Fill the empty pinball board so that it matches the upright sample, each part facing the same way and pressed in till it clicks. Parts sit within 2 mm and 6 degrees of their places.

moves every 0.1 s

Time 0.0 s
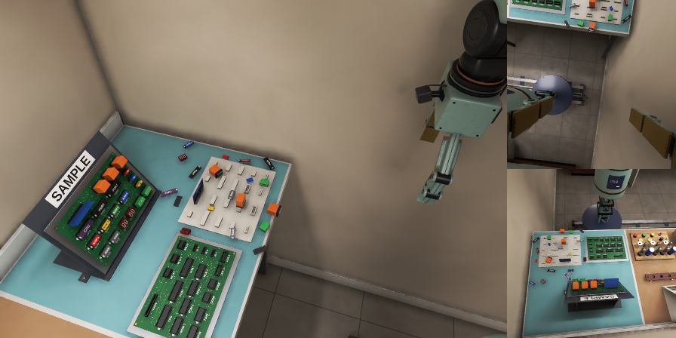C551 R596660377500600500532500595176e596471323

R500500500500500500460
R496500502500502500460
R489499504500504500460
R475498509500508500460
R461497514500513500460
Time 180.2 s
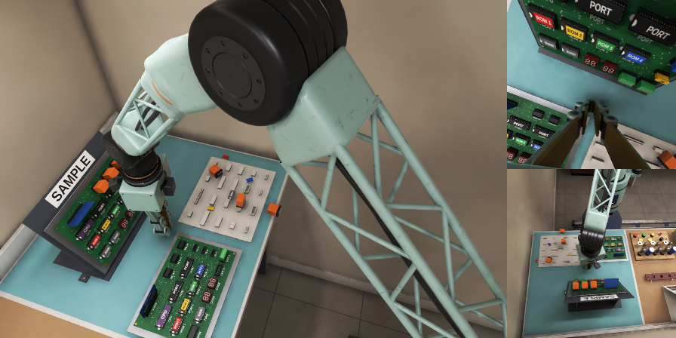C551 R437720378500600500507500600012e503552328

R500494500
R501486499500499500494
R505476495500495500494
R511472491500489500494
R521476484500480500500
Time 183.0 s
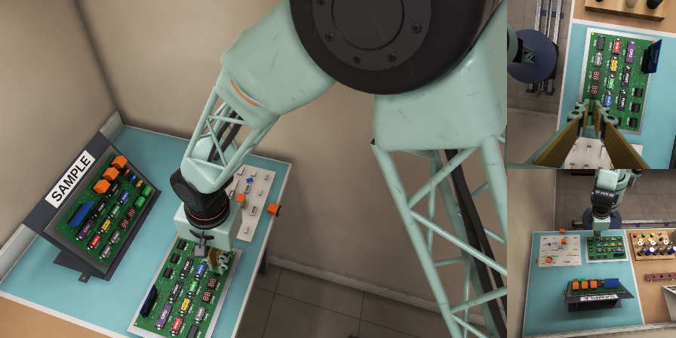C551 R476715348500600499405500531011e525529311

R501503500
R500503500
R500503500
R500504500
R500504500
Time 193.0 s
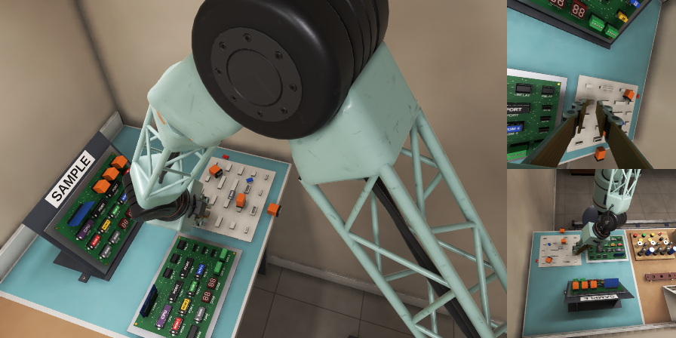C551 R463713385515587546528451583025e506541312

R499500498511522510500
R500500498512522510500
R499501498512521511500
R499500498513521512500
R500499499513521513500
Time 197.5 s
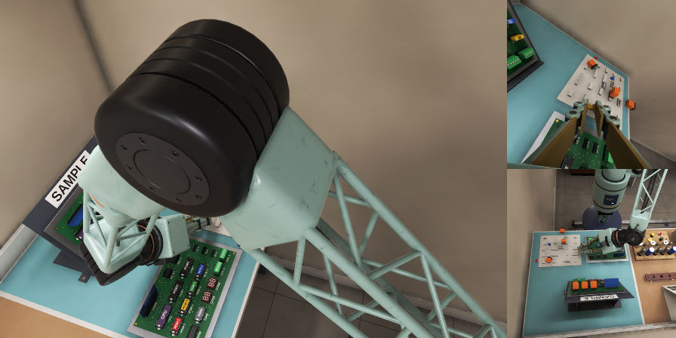C551 R463713377536571561591460493018e488552302

R502500491480490487500
R502499490479489487500
R503499491478489488500
R503499491478489489500
R502500491477488489500
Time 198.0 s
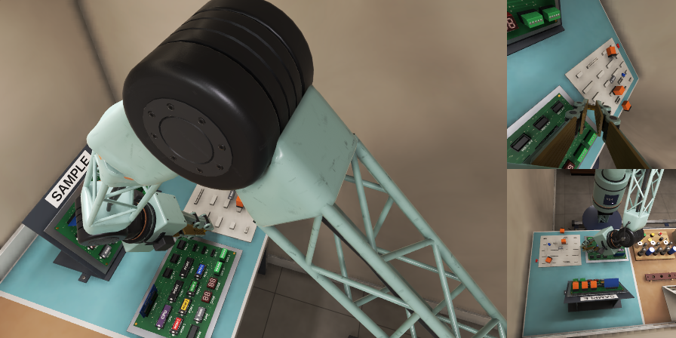C551 R464712371542582539578445531018e493549306

R503500490477487490500
R503500490476486491500
R504499490475486493500
R504500490474486494500
R504500490474485495500
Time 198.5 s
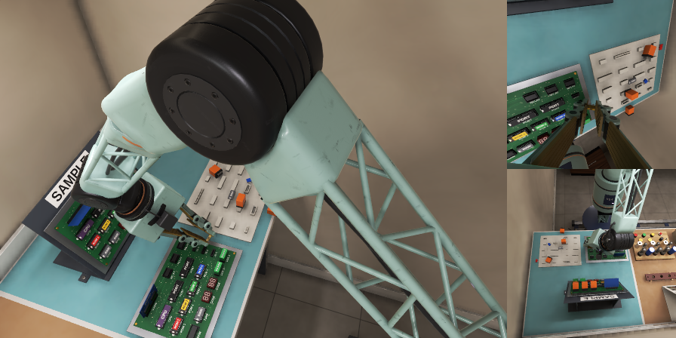C551 R466712366546588513556460573018e496550314

R504501490473484496500
R504501489472484498500
R504503491475486499500
R504505492479489500500
R503507495486493500500
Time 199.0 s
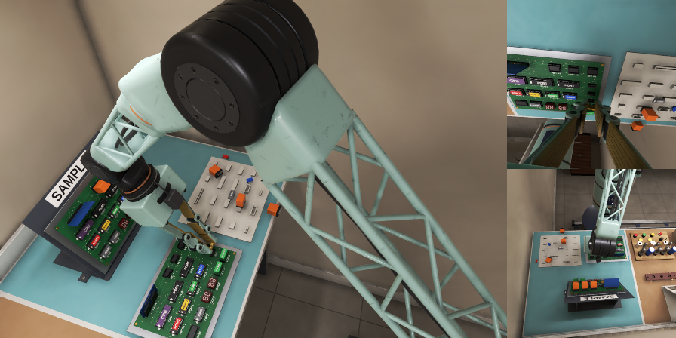C551 R467713361548587487532497595018e496555324

R501506498493497500500
R501504499
hold
hold
hold
hold
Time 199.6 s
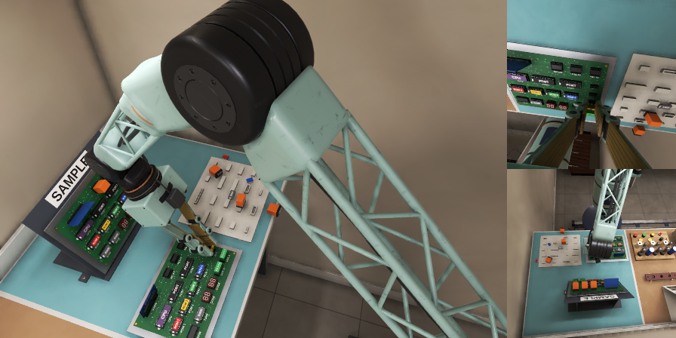C551 R468715360548586484531500595018e496557326

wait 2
R500501500
R500503500
R500504501
R500503501
R500503500
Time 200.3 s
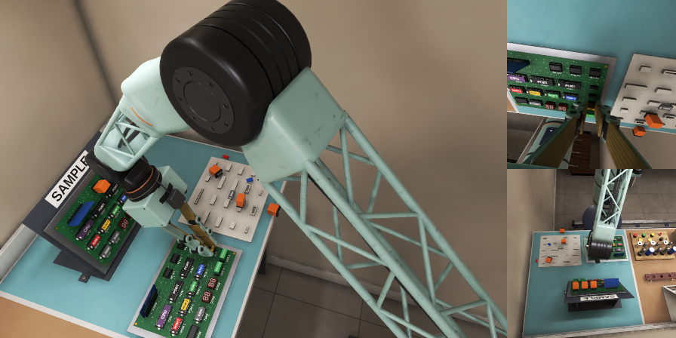C551 R468716360548586484531500595018e495558327

R500504500
R500504500
R500505500
R500507500
R500508500
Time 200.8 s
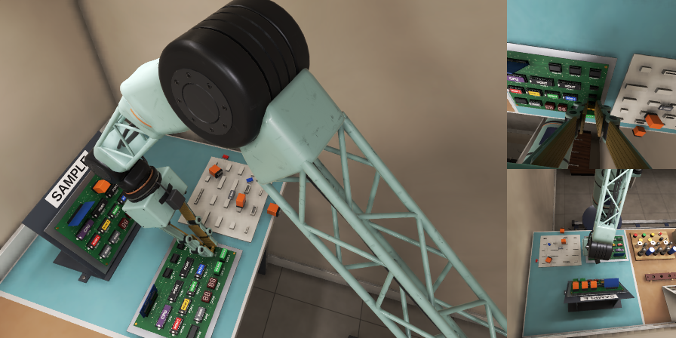C551 R468716360549586484531500595018e495559327

R501510500
R501510500
R501511500
R501512500
R501510500
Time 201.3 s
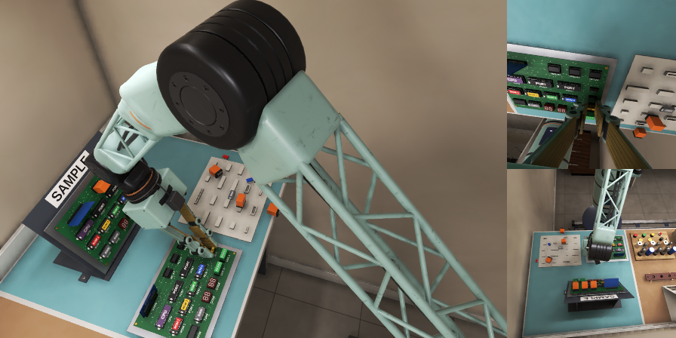C551 R468717360549586484531500595018e494560328

hold
hold
R501505500
R500501500501500501510
R500500500501500501506
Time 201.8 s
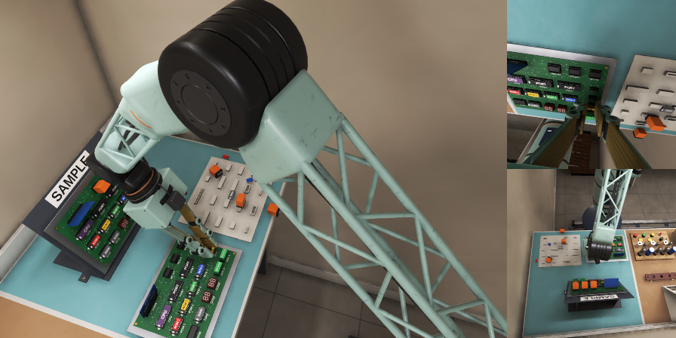C551 R468717360548586484531500595020e494560327

hold
R500500500500500500500
R500499500
R500493500
R501486501
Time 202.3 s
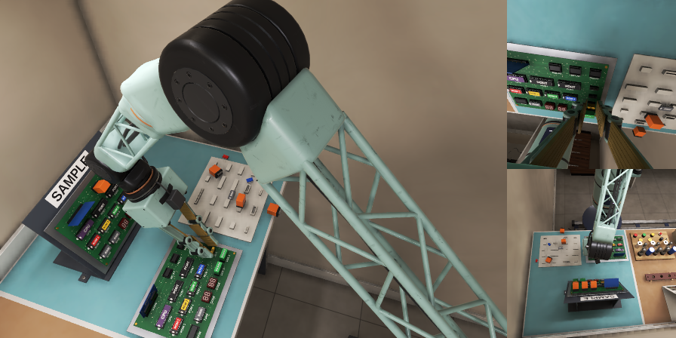C551 R468715360548586484531500595024e495559327

R502478504501501500500
R504473510501502500500
R510479523502504500500
R516491536504507499500
R522498548505509498500
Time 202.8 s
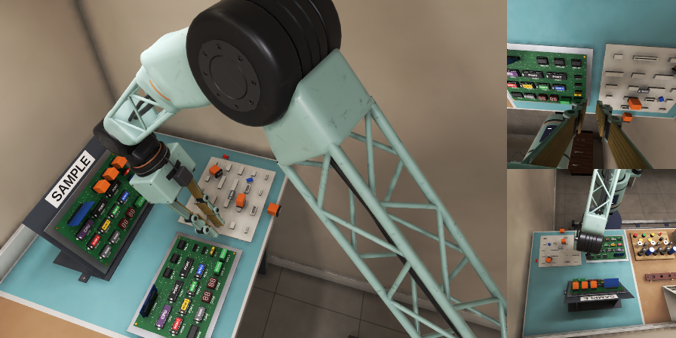C551 R473706372547587485539495592024e502554329

R525500555506510498500
R526502558507511498500
R526502557507511498500
R526502558508510499500
R525503557508510499500
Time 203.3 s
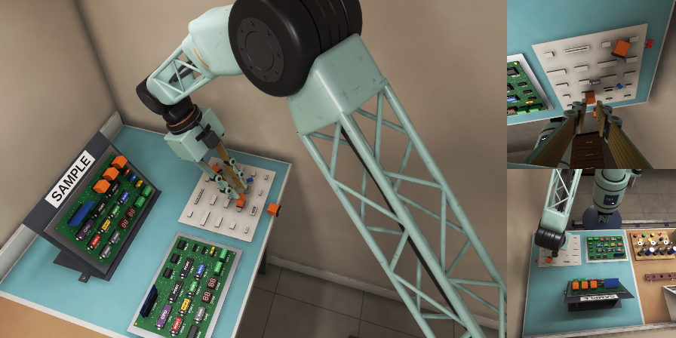C551 R488706403546588484557485581024e512559347

R523508551507509498500
R520515544507507498500
R514514530506505499500
R507510517
R502505507503500499500
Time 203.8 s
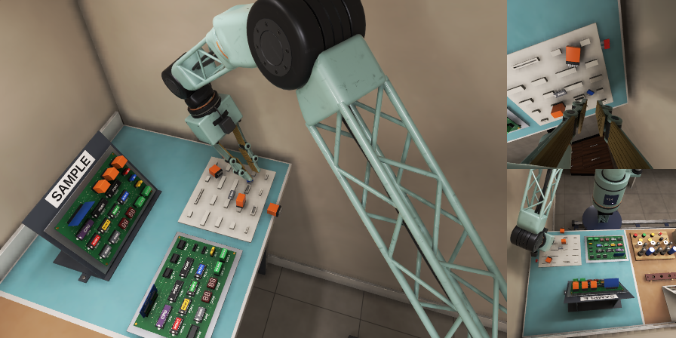C551 R496712421545588484566479572024e516566359

hold
hold
hold
hold
hold
hold
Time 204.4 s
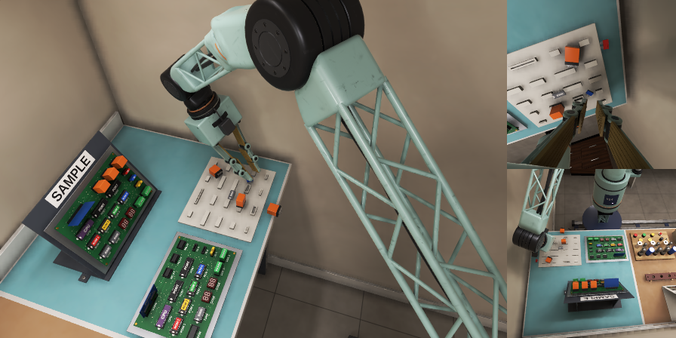C551 R496712420546588486565478572024e516566359

R505507506
R510512511
R509514510
R505510505
R502507502
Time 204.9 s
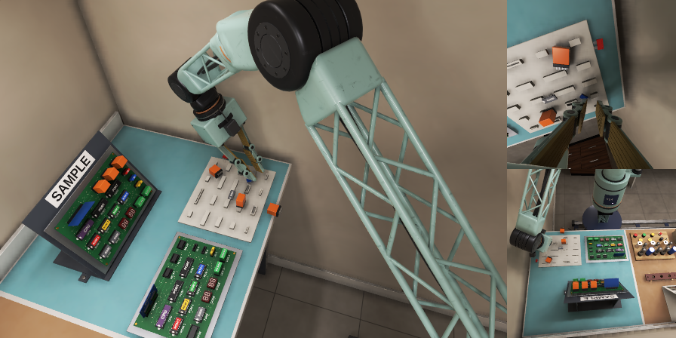C551 R499717424546588485565478572024e517570362

R500504500
hold
R500501500500500500503
R502501500500500500503
R505501500
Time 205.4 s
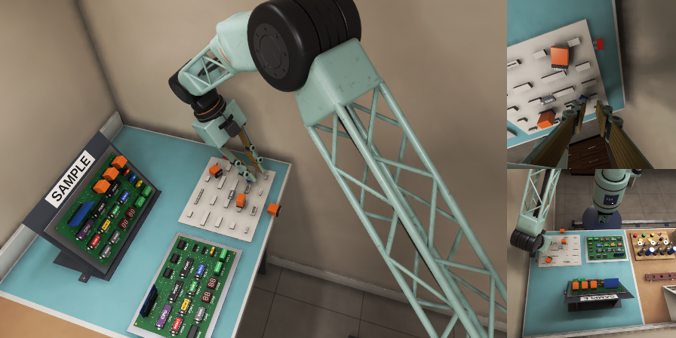C551 R499718424546588486565478572027e517570363

R509501499
R512502499
R511502500
R508502500
R503500500500500500500
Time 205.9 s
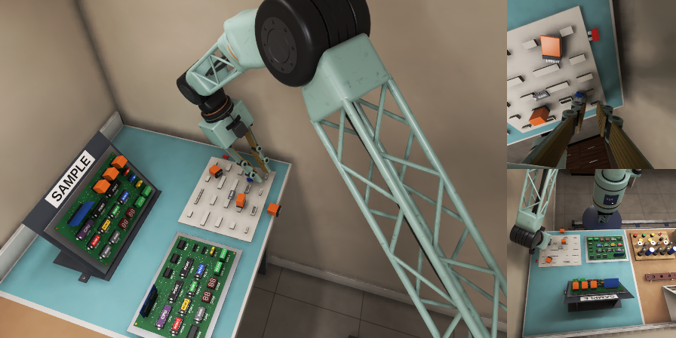C551 R504718424546588486565478572027e519568363

R501499500
hold
hold
R496499500
R492497500
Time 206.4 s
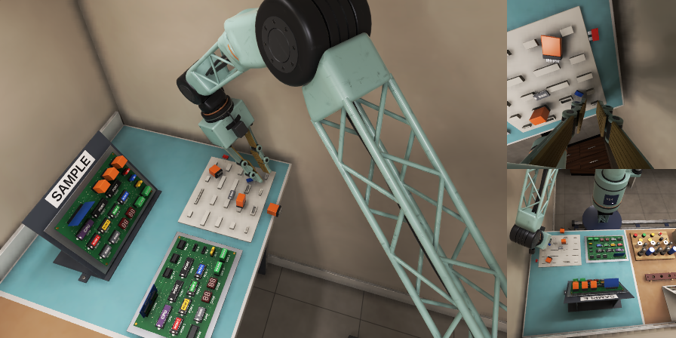C551 R503718424546588486565478572027e519568363

R490497501
R490499501
R492502500
R494502500
R498503500
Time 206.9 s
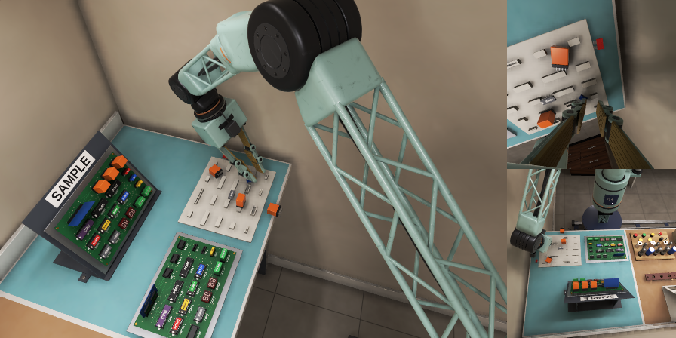C551 R499717424546588486565478572027e517570363

R499503500
R500503500
hold
hold
R502503501
R503503501
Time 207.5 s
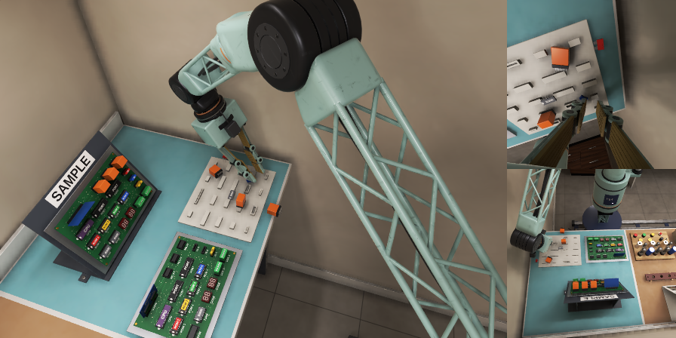C551 R499718424546588486565478572027e517570363

R506503500
R510503499
R512503499
R511503500
R509503500
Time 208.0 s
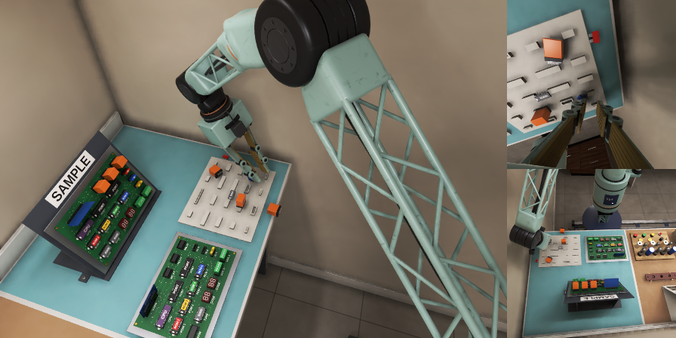C551 R504718424545588486566478572027e519568363

R505502499
R502500500
hold
hold
hold
R500496500
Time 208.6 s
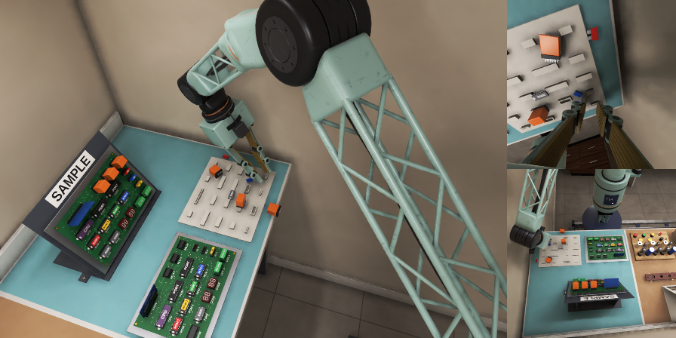C551 R504718424546588486565478572027e519568363

R500492499
R498490499503504502500
R496491499506508505500
R494494498509515509500
R491498496512521512500
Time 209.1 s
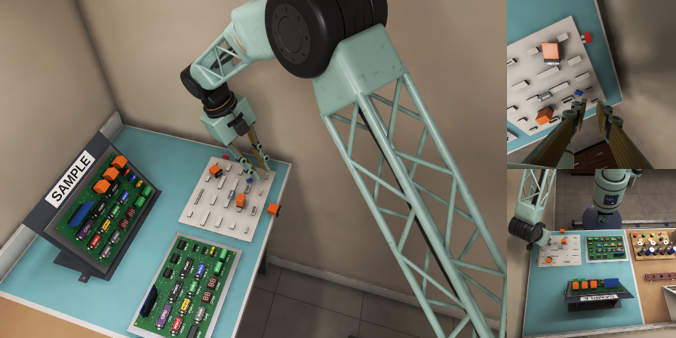C551 R503714423538592488575477562027e524561359

R489500495513526515500
R488499494513528518500
R489499496510527518500
R490499497507524517500
R493500498505518513500
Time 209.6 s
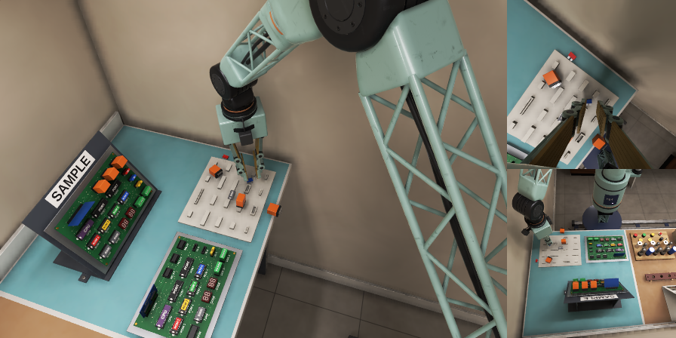C551 R497715421508600498599493515027e536547352

R497500498503511508500
R498500499501505504500
hold
R500500500
R500501500499500500500
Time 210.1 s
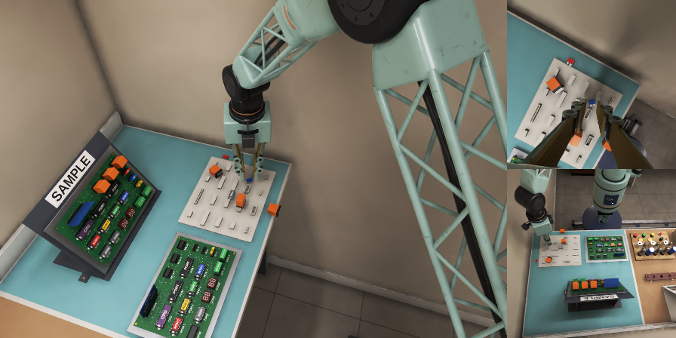C551 R496714421500600500600500504027e539545351

hold
hold
hold
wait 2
R500506500
R500512500
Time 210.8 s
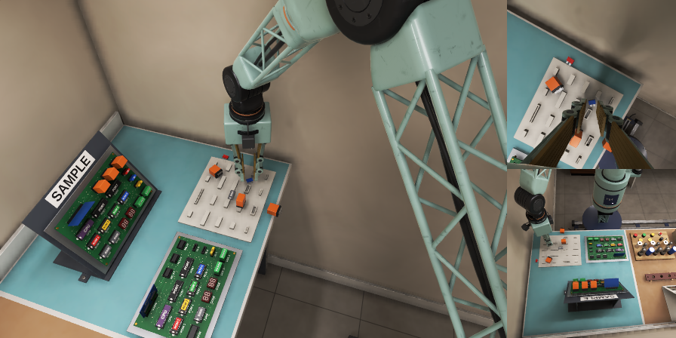C551 R496716421500600500600500504027e538545351

R500514500
R500512499
R500508500
R500505500
hold
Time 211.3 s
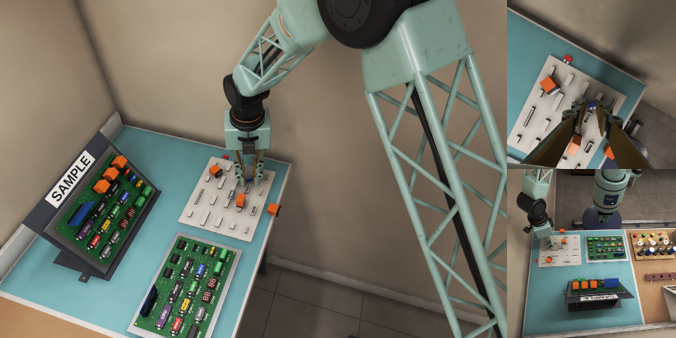C551 R496721420500600500600500504027e537548354

R500501500500500500490
hold
hold
R500500500
hold
R500500500500500500496
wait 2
R500493500
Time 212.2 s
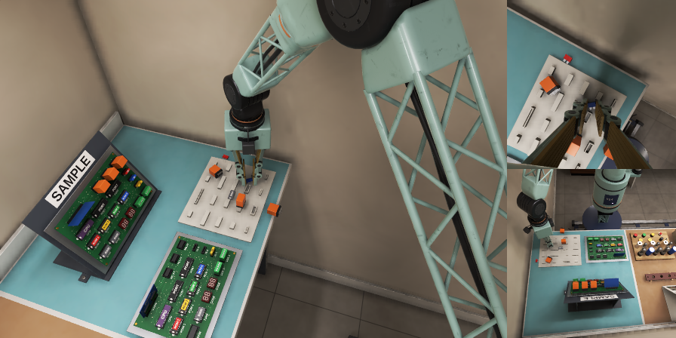C551 R496721420501600499600499504020e537548354

R499486499500498500500
R495479496500491500500
R490478493500484500500
R485484489500475500500
R480494486500467500500
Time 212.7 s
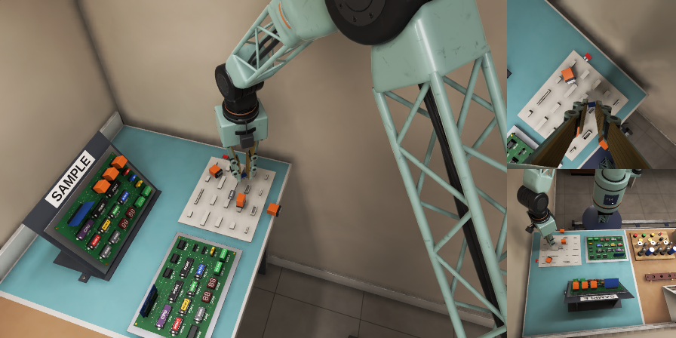C551 R491712417500600500594500534020e537543348

R477499484500463500500
R478499483500462500500
R478500483499462500500
R477501484499462500500
R477500484500462501500
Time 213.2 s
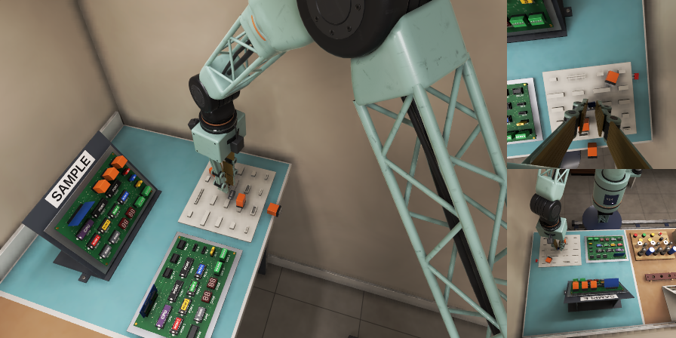C551 R478712408501600500547499588020e530543343

R477500484500461501500
R477500483500462501500
R477501484499462500500
R478500484499462500500
R478500484500461501500
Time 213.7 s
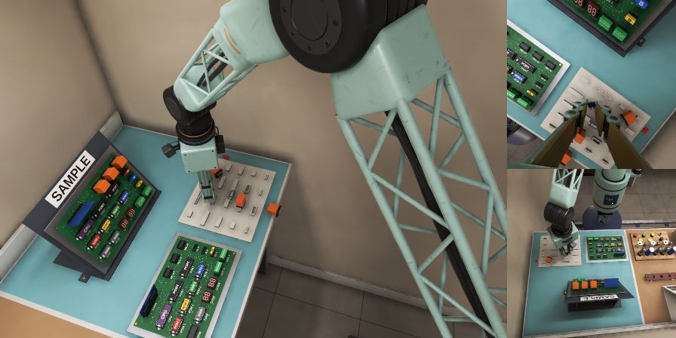C551 R465712399501600501476500597020e523544338

R477501483500461501500
R477504484500463501500
R479511486500466500500
R483516488500471500500
R488516491499480501500
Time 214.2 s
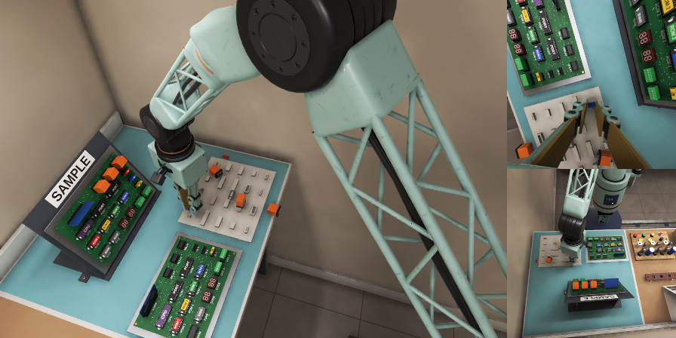C551 R454717392501600501423500564020e515547334

R494511495500488501500
R498506498500495501500
R499504499
hold
hold
R501501500500500500510
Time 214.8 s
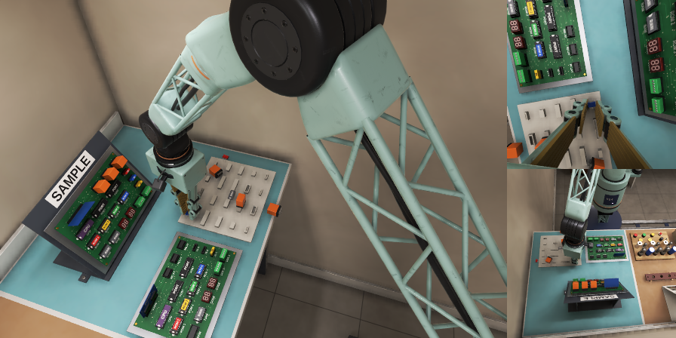C551 R453719391500600501419499558020e513549335

R500501500500500500506
hold
R500500500
R501497500
R500493500
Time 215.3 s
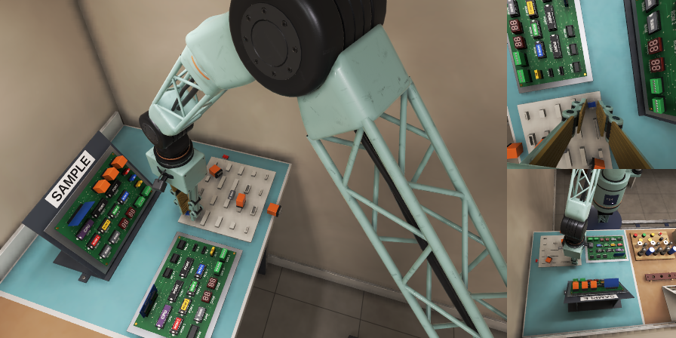C551 R453719391500600501419499558027e513549335

R500490500501504500500
R500489500502509500500
R499491499504515499500
R499495499506522499500
R499499498508525499500
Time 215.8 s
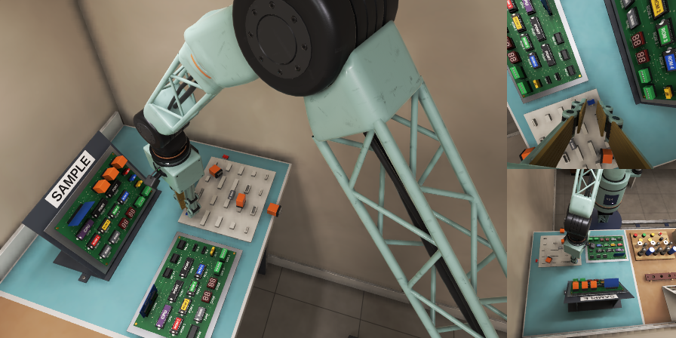C551 R453714391501600507434496575027e514545330

R500499499508526500500
R499499498508525501500
R500499499508525501500
R499499499509525502500
R499500499509525503500
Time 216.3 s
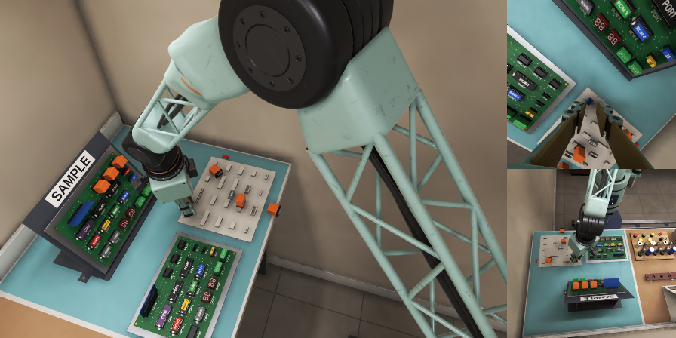C551 R453714390506598520476482595027e511544324

R500500498509524503500
R499499499509524504500
R499499498509524504500
R500499499509524505500
R500500499509523506500
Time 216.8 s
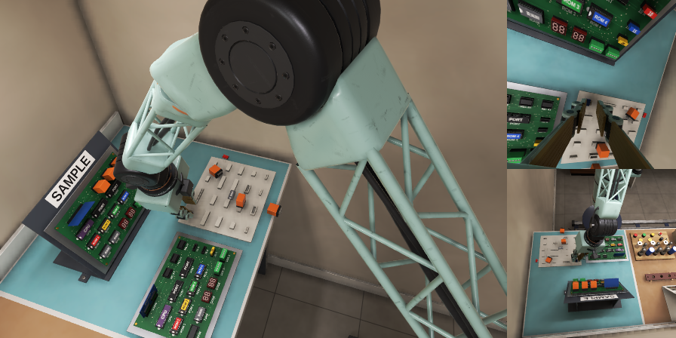C551 R453714389510594532522466592027e507544319

R500500499510523506500
R499500499510523507500
R499500498510523507500
R500499499511523508500
R499500499511523509500
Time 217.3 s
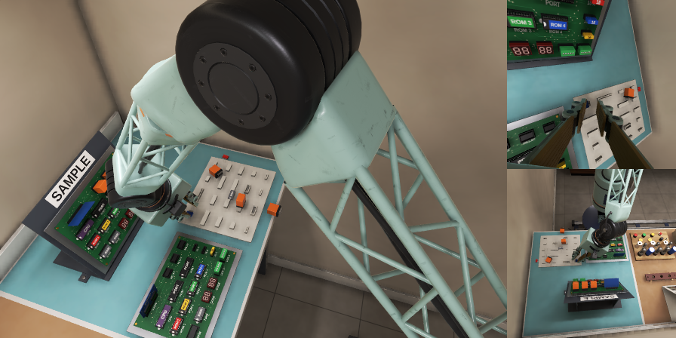C551 R452714389514589544563458565027e502545314

R500500498511523510500
R500500499512523511500
R499500499512523511500
R499500499512522512500
R500500499512522513500
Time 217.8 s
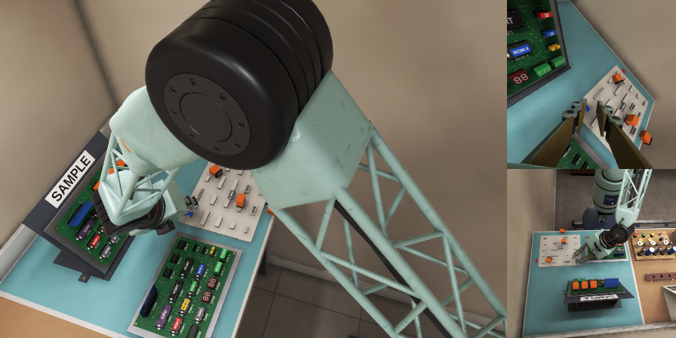C551 R452713388518581555591464523027e497548310

R500500498513522514500
R500500499513522514500
R499500499513521514500
R499500499513520515500
R500500499511515512500
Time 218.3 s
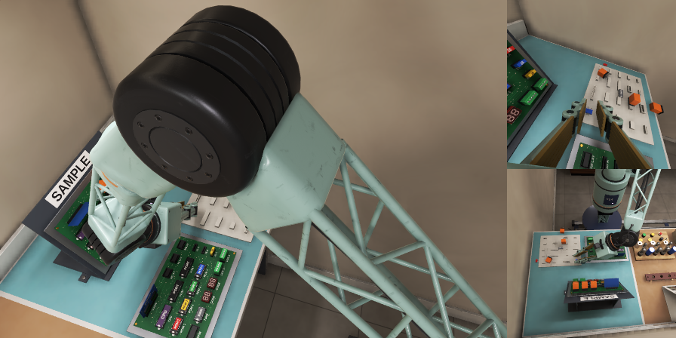C551 R452713388521572566597491478027e490552306

R501501500507510507500
R500501500504505504500
R500500500
hold
hold
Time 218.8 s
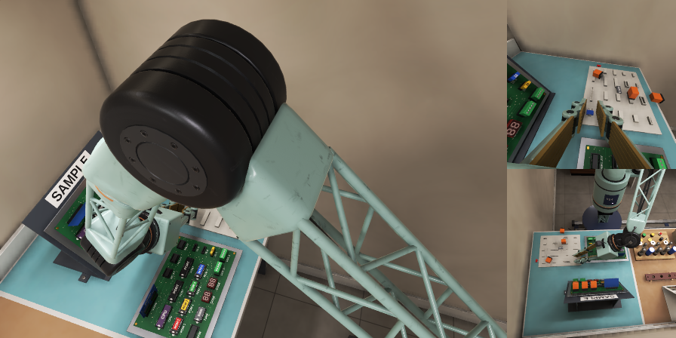C551 R452713388522569569595500469027e488553305

hold
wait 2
R499506500
R499512500500501500500
R499514500
R500512500
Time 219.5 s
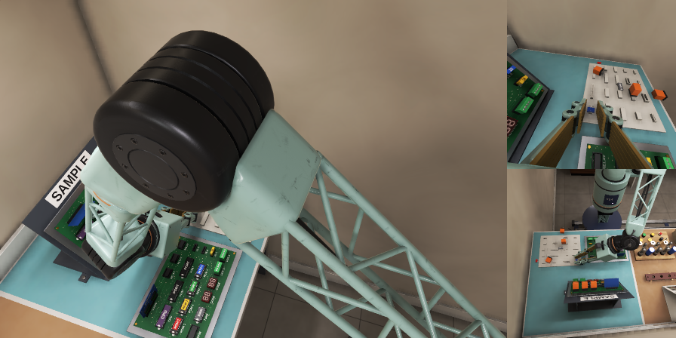C551 R452718388523569569595500468027e485556306

R500509500
R500505500
hold
hold
R500500500500500500489
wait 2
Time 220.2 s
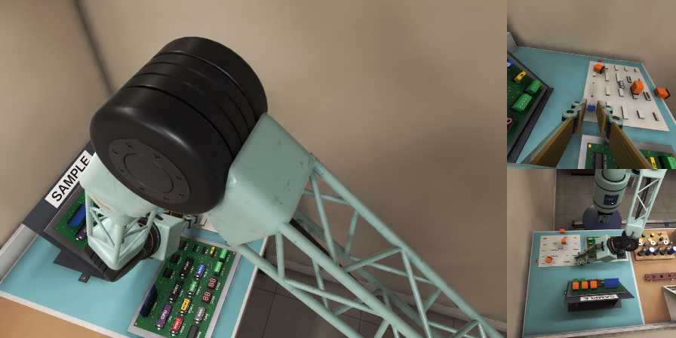C551 R452720388523569569595500468027e484558307

hold
hold
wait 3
R500494500
R501488499498499498491
R502484496494496493500
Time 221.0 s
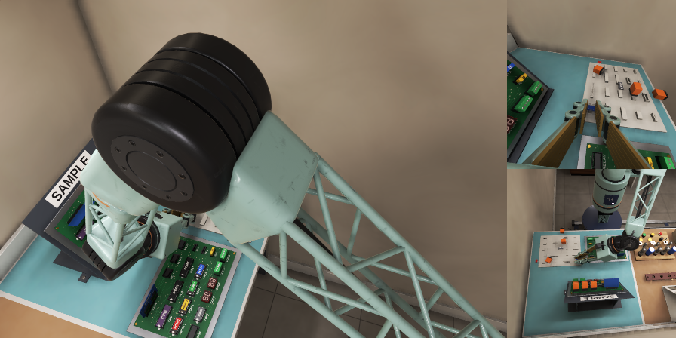C551 R452717387523569568595499469018e485556306

R502485493490494488500
R502490491487492485500
R503495490485491483500
R504499490484490483500
R504500489482490483500
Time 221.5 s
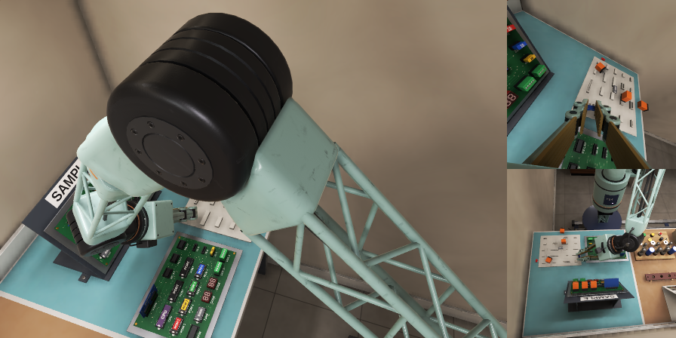C551 R453713383533576555594467489018e489553307

R504500489481489483500
R504500489480488484500
R504500489479488485500
R505500489477487486500
R505501488475487487500
